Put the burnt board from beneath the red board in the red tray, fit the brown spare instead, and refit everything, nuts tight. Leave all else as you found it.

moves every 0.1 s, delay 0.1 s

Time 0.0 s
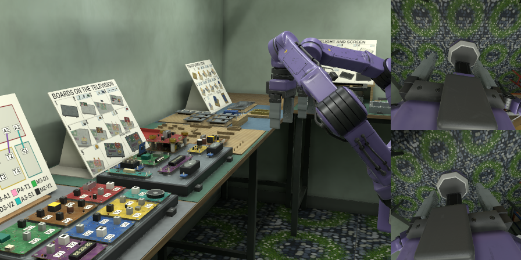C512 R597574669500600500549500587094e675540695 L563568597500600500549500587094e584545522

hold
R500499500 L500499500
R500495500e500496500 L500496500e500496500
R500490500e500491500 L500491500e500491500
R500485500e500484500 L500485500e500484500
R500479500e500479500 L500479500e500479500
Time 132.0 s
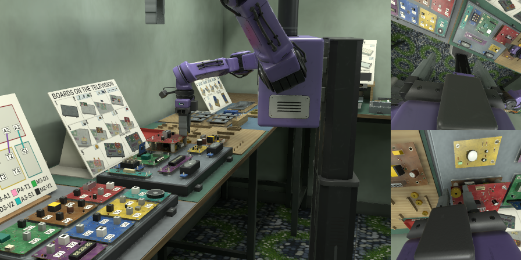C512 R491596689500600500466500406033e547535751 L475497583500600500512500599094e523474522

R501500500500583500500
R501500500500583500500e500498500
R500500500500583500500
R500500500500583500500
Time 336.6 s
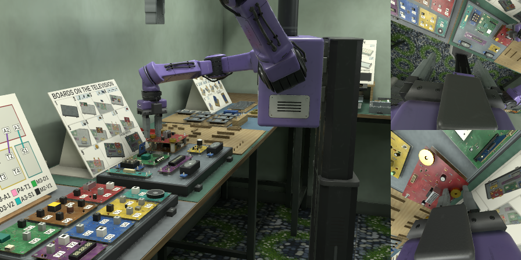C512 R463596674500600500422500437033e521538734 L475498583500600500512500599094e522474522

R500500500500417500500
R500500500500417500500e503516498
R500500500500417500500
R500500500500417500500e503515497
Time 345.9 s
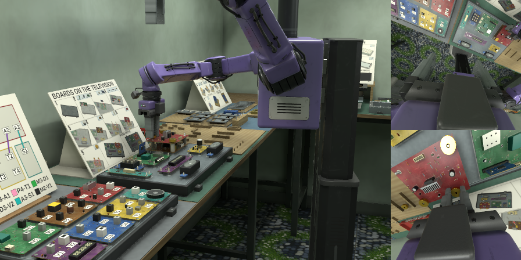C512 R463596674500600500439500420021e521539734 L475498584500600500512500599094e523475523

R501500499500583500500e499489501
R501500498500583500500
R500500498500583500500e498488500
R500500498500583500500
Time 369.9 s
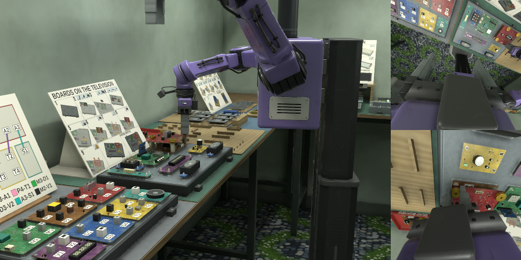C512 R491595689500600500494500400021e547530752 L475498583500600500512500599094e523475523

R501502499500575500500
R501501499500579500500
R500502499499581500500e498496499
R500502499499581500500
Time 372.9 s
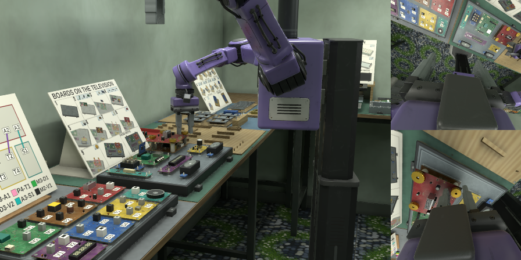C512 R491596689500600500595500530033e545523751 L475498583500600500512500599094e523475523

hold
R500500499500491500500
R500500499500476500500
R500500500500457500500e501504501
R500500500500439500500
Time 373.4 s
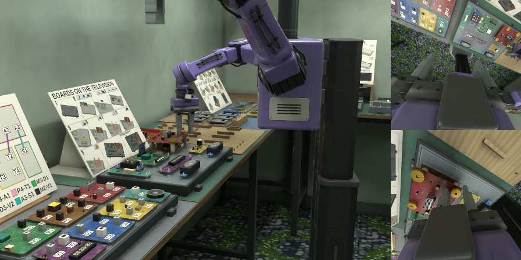C512 R491596689500600500593500537033e545523751 L475497583500600500512500599094e523475523

R500500500500427500500
R500500500500420500500e501506501
R500499500500418500500
R500500500500417500500
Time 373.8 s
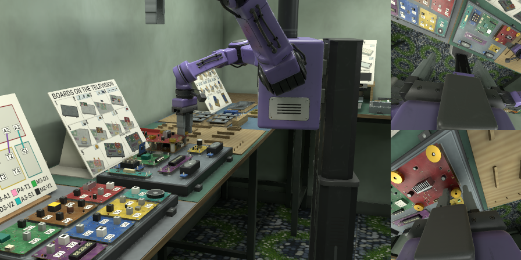C512 R491596689500600500546500589033e545525751 L475498583500600500512500599094e523475523

R500499500500417500500e500506501
R500500500500417500500
R500500500500417500500
R500500500500417500500e501506500 Le500499500
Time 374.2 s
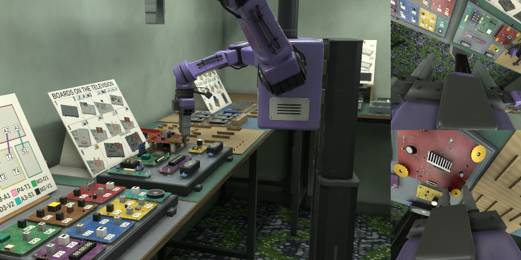C512 R491596689500600500460500592033e546527751 L475498583500600500512500599094e523475523

R500500500500417500500
R501500500500417500500
R501500500500417500500
R500500500500417500500e501506500
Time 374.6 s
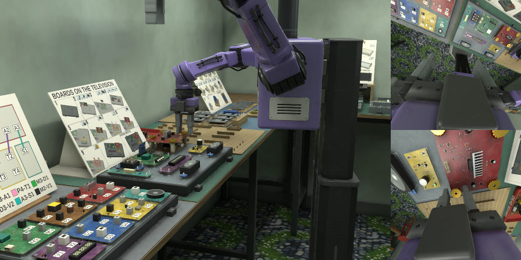C512 R491596689500600500403500526033e546528752 L475497583500600500512500599094e523475523

R500499500500417500500
R500500500500417501500
R500500500500417501500
R500500500500417501500e501507499
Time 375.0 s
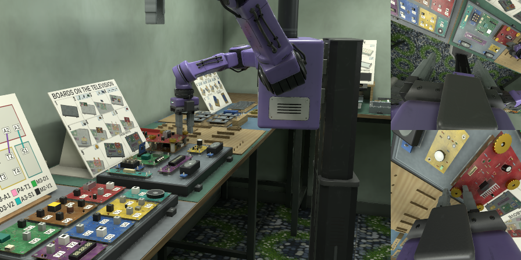C512 R491595689500600500420500440033e546529752 L475498583500600500512500599094e523475523

R500499500500418500500
R500500500500418500500
R500500499500417500500
R500500499500417500500e501506500
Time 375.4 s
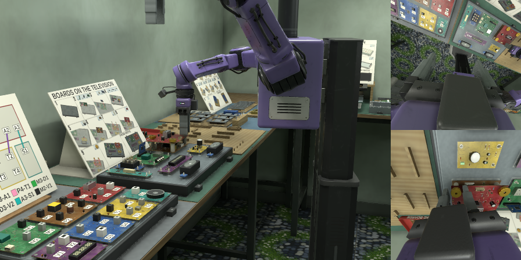C512 R491595689500600500496500400033e547531752 L475497583500600500512500599094e523475523

R501500499500422500500
R501500500500431500500
R500500500500448500500
R500499500500468500500
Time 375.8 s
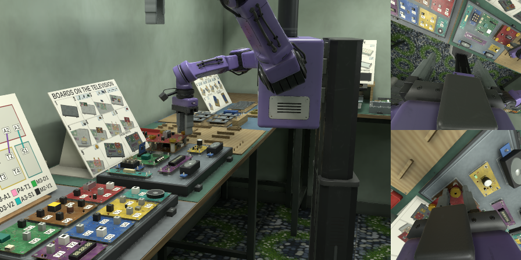C512 R491596689500600500573500431033e547532751 L475498583500600500512500599094e523474523

R500500500500485500467
R500500500
hold
hold
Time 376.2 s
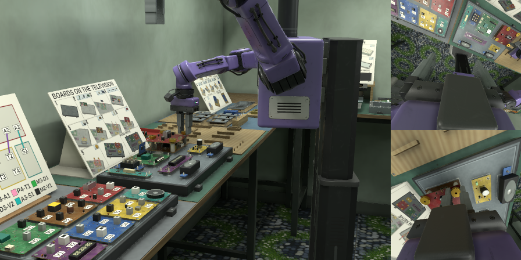C512 R491595689500600500589500454021e547533751 L474498583500600500512500599094e523474523

R501500500500509500500
R501500500500524500500
R501500500500543500500
R501500500500561500500e500500500
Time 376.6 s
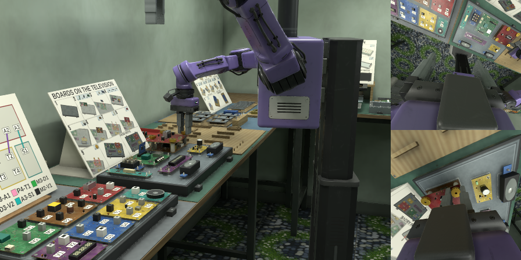C512 R491595689500600500585500448021e547532751 L474498583500600500512500599094e523474523

R501500500500573500500
R501500500500580500500
R501500500500583500500
R501500499500583500500
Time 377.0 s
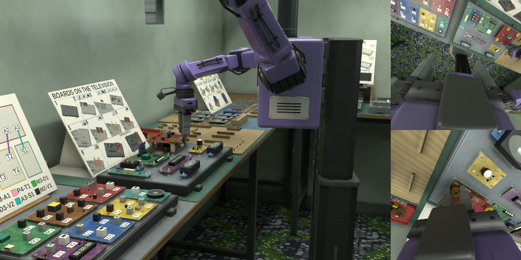C512 R491595689500600500532500405021e547532752 L474498583500600500512500599094e523474523

R501500499500583500500e500496501
R501500499500583500500
R501500499500584500500
R501500499500584500500e500498500
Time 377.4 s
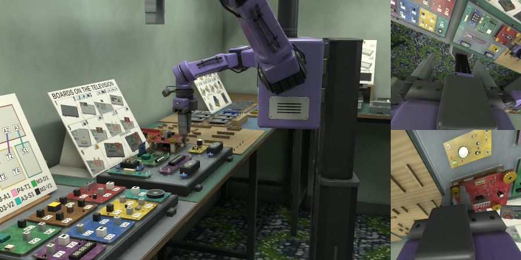C512 R491595689500600500446500416021e546530752 L474498584500600500512500599094e523475523

R501500499500583500500
R501500499500583500500
R501500499500583500500
R501500499500583500500e500497500
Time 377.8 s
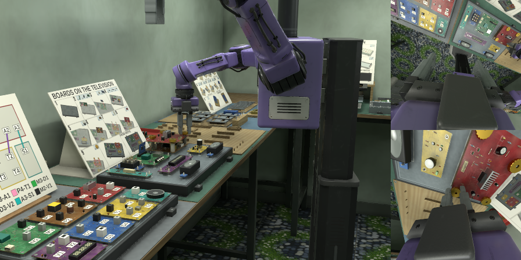C512 R491595689500600500400500490021e546529752 L475498584500600500512500599094e523474523

R501500499500583500500
R501500499500583500500
R501500499500583500500
R500500499500583500500e499495500
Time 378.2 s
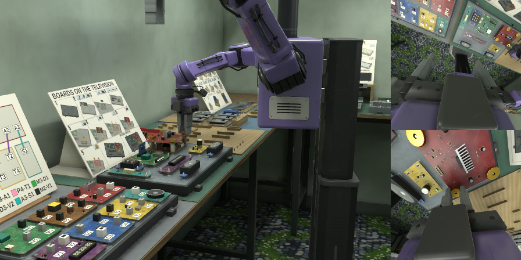C512 R491595689500600500430500572021e546527752 L474498584500600500512500599094e523475523

R500500499500583500500
R500500499500583500500
R500500499500583500500e499496500
R500500499500583500500
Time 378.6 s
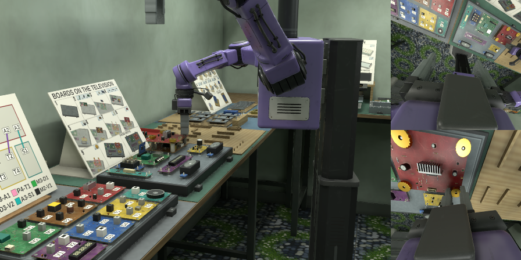C512 R491596689500600500513500599021e546525751 L475498584500600500512500599094e523475523

R500500500500578500500
R500500500500569500500e500497500
R500500500500552500500
R501500500500532500500
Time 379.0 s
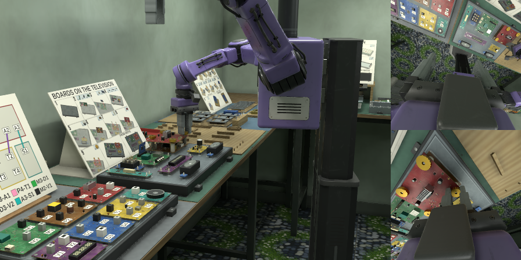C512 R491596689500600500583500556021e545524751 L475498583500600500512500599094e523475523

hold
hold
hold
hold
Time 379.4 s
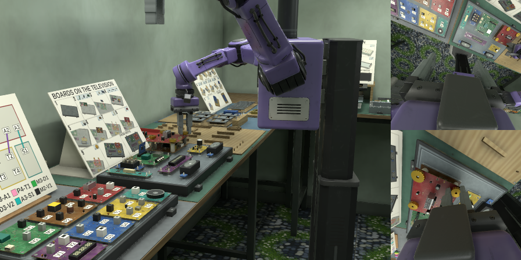C512 R491596689500600500595500531021e545524751 L474498583500600500512500599094e523475523

R501500500500500500512
hold
hold
hold
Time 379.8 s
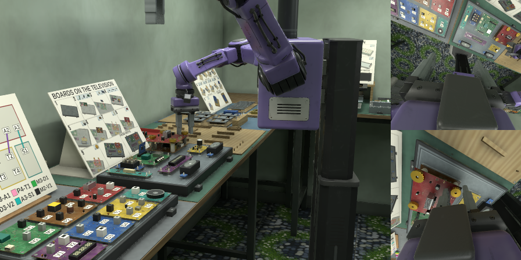C512 R491596689500600500595500531033e545524751 L475498583500600500512500599094e523475523

R499500500500498500500
R499500500500485500500
R500500500500468500500
R500500500500447500500
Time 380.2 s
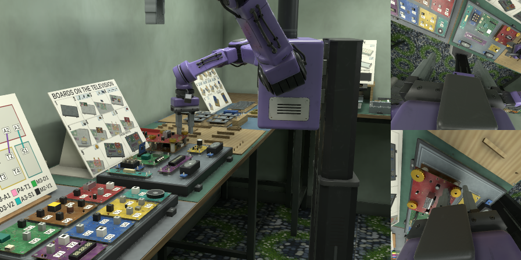C512 R491596689500600500593500537033e545524751 L475498583500600500512500599094e523475523

R500500500500432500500e500506501
R500500500500423500500
R500500500500419500500
R500500500500417500500e500505500
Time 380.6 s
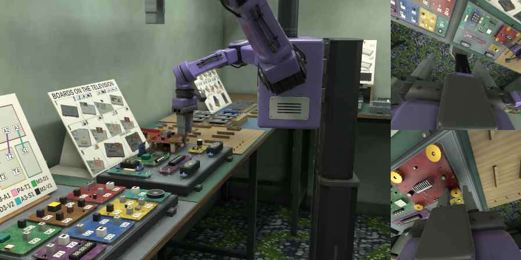C512 R491596689500600500547500589033e545525751 L475497583500600500512500599094e523475523

R500500500500417500500
R500499500500417500500
R500500500500417500500e501506500 Le500500500
R500500500500417500500
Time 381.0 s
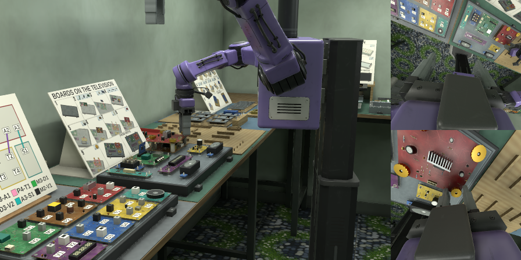C512 R491596689500600500460500592033e546526751 L475498583500600500512500599094e523475523

R500500500500417500500
R500500500500417500500e501506500
R500500500500417500500
R501500500500417500500
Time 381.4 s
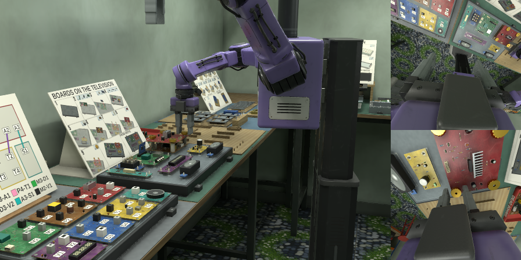C512 R491596689500600500403500526033e546528751 L475498583500600500512500599094e523475523

R500500500500417500500e501507500
R500500500500417500500
R500500500500417500500
R500500500500417501500
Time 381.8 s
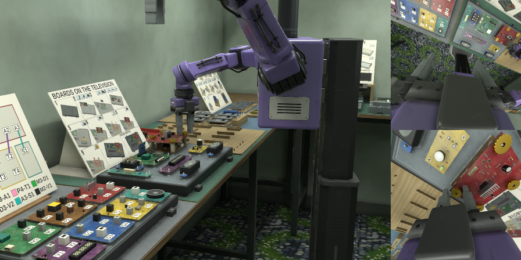C512 R491596689501600500420500440033e546530751 L475497583500600500512500599094e523475523

R500500500500417500500e501505500
R500500499499417500500
R500500500500418500500
R500500500500418500500
